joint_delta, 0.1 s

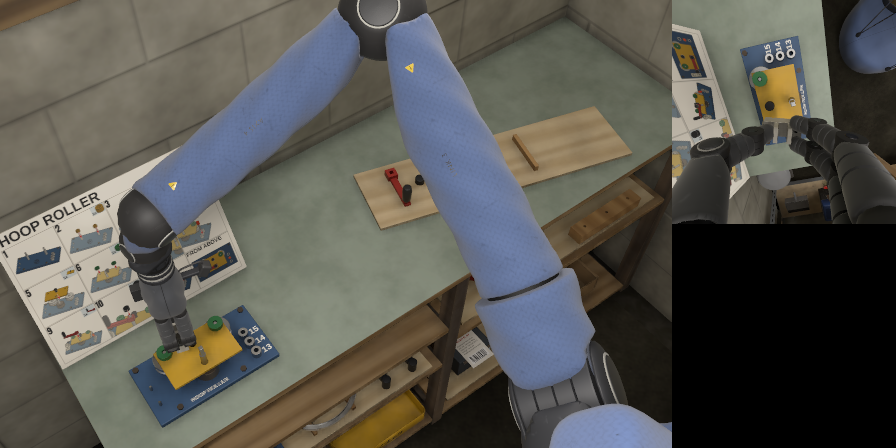R joints -31 133 14 112 -55 24 29, 660 -512 175, -1 0 -100, -32 95 0, 18, tips 0 -23 176, 15 16 178, -15 18 177. Torso joints 562. Base. Camera 376 229 1407, 0 -62 -79, -100 2 -2

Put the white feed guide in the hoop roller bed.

R439538543465527507427485t500511496i500491497m500492497 B500500500
